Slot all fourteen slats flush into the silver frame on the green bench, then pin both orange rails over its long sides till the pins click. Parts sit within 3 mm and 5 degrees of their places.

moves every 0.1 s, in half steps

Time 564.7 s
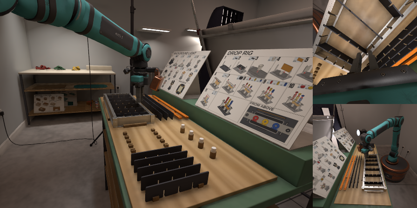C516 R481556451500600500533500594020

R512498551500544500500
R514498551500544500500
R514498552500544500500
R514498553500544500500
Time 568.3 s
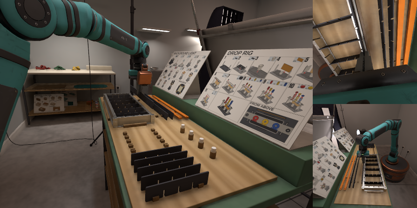C516 R475552474501600500593499536002

R383496452
R391504455
R405510458
R431518469
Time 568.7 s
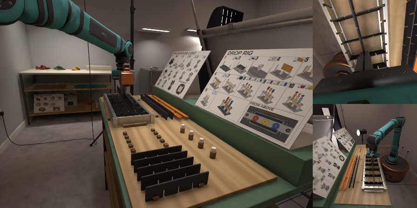C516 R455553466501600500593499536002

R456520481
R478514489
hold
R497498497
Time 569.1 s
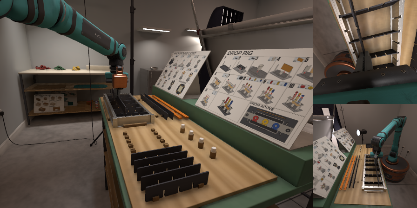C516 R450557464500600500593500536002

hold
hold
R501500498
R500502496
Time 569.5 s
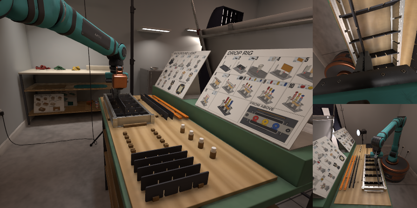C516 R449557464500600500593500537002

R499508497
R499510497
R501516498
R501520498
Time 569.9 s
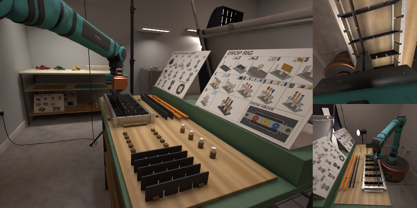C516 R450559464500600500593500537002

R499522497
R499520497
R499522497
R501522498
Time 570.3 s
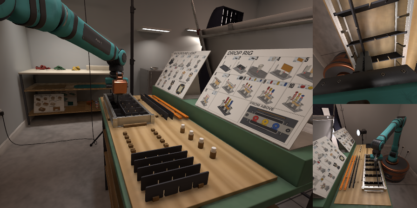C516 R450564464500600500593500537002

R499522497
R499518497
hold
hold
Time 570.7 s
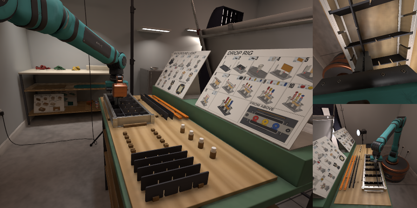C516 R449567464500600500593500537002

hold
R501502498500500500518
hold
hold
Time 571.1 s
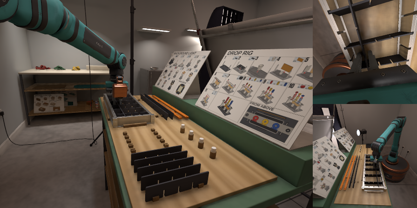C516 R450568464500600500593500537020

R499496497
hold
hold
R499472497
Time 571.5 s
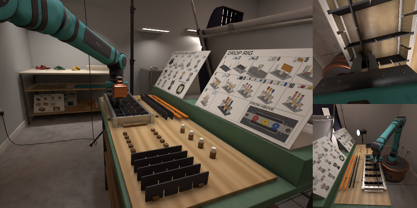C516 R450568464500600500593500537020

R504450500
R531438510
R560444522
R586464532
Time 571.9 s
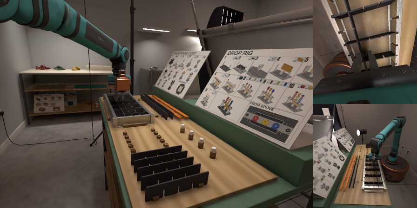C516 R454559466500600500593500537020

R599480537
R605490539
R607496540
R605500539
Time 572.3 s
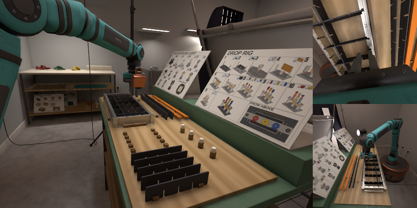C516 R473557473500600500593500537020

R603504538
R594508535
R579514529
R555520519
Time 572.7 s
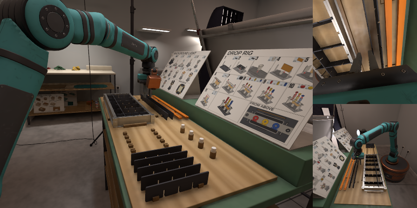C516 R491559480500600500593500537020

R532522511
R516514504
hold
R501498498500500500500
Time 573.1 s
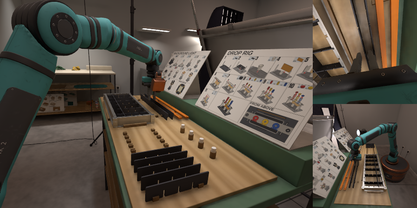C516 R495562482500600500593500537020

hold
hold
R499510497
R499522497
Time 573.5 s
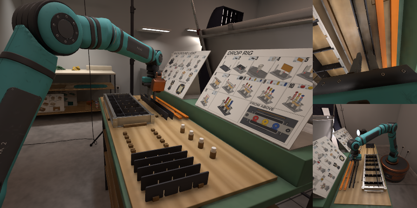C516 R495562482500600500593500537020

R499532497
R499528497
R499518497
hold
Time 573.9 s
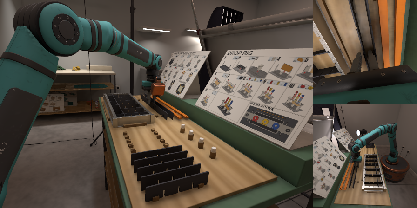C516 R495568482500600500593500537020

hold
R499496497500500500480
hold
hold
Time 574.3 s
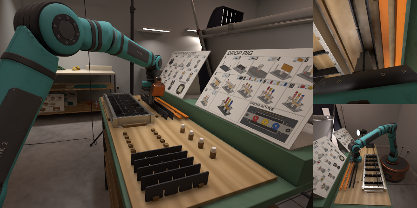C516 R495568482500600500593500537002

hold
hold
hold
R499470497
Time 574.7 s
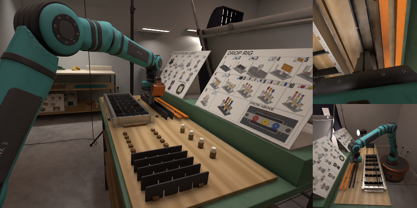C516 R495568482500600500593500537002

R495442496
R477418489
R452416479
R423434467
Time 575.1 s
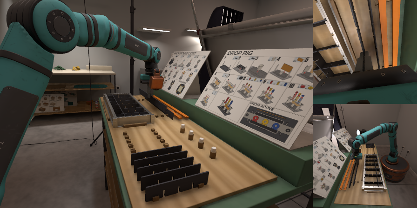C516 R491557481500600500593500537002

R400460459
R387484454
R386496451
R395504455
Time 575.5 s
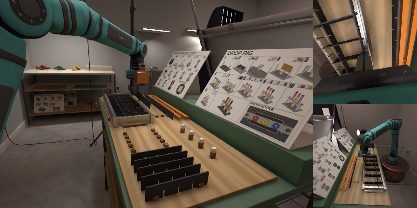C516 R472552473500600500593500537002

R408510460
R434518472
R458520481
R480516490
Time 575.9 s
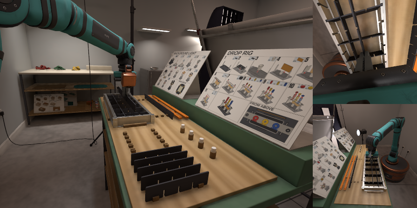C516 R459555468500600500593500537002

hold
hold
hold
hold
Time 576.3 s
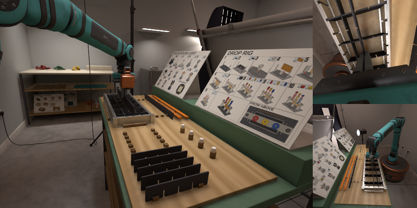C516 R458557467500600500593500537002

hold
R499498497
R499502497
R499506497
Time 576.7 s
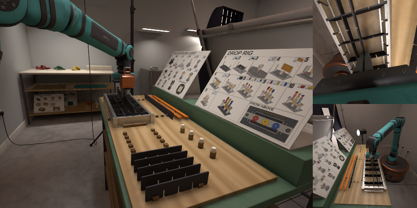C516 R458557467500600500593500537002

R499510497
R499516497
R499520497
R499522497
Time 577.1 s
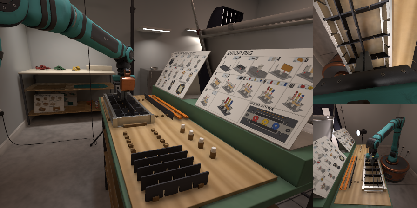C516 R458560467500600500593500537002

R499520497
R501522498
R501524498
R499522497
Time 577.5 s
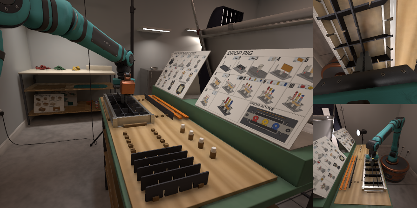C516 R458565467500600500593500537002

R499518497
hold
hold
hold
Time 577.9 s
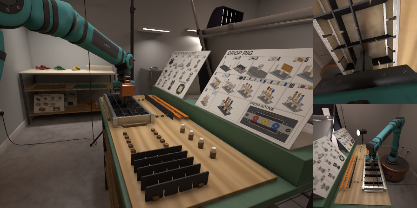C516 R458567467500600500593500537002

R499500497500500500518
hold
hold
hold
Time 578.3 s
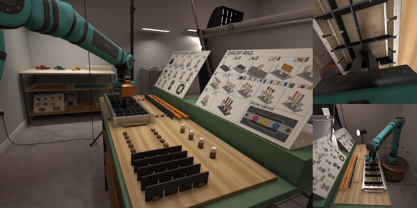C516 R458568467500600500593500537020

hold
hold
R503470499
R510444502
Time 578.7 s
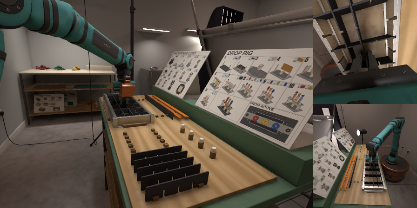C516 R458567467500600500593500537020

R544434515
R579446529
R608470543
R619486547
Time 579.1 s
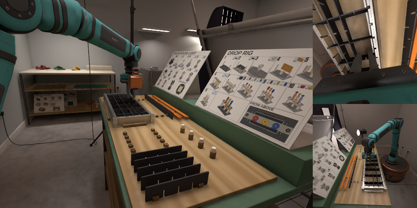C516 R467557471500600500593500537020

R622496546
R620500545
R613506540
R600514535
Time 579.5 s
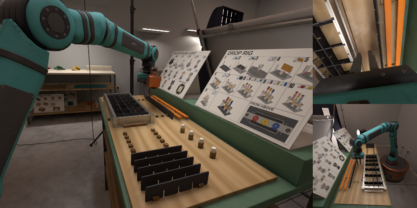C516 R492557481500600499593501537020

R571522526
R545524516
R519516507
R506506500
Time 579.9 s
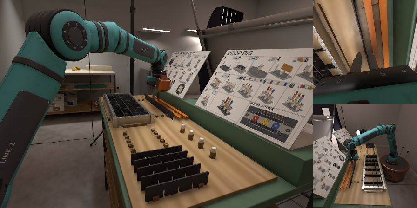C516 R502562485500600500593500537020

hold
hold
hold
R499510497
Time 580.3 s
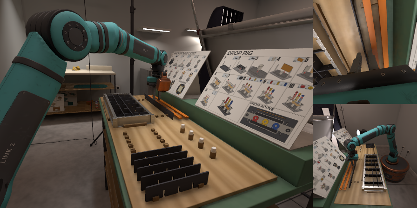C516 R502562485500600500593500537020

R499524497
R499532497
R499528497
R499516497
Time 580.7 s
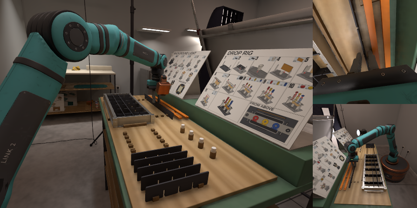C516 R502567485500600500593500537020

hold
hold
R499496497502500501480
hold
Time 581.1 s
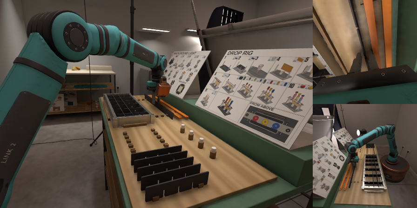C516 R502568485500600500593500537012

hold
hold
R501496498
hold
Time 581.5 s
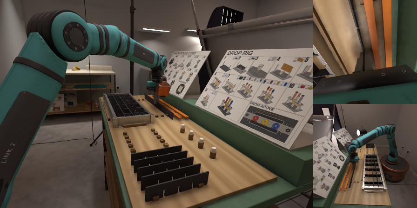C516 R502568485500600500593500537002

hold
hold
R499470497
R495444496
